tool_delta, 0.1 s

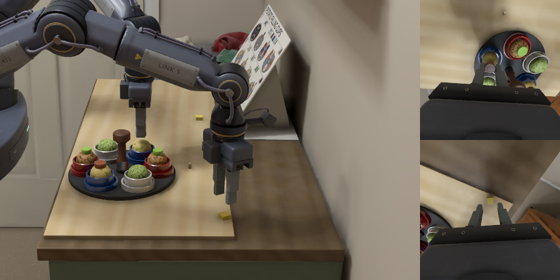R 50 616 1179, 0 100 0, 51 0 -86, 33. L -137 587 1422, 0 100 0, 4 0 -100, 23. Base. Camera 682, 1 39 92, 100 -3 0

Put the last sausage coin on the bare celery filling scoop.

R500501524500500502497 L501500512500500500498 B500500500
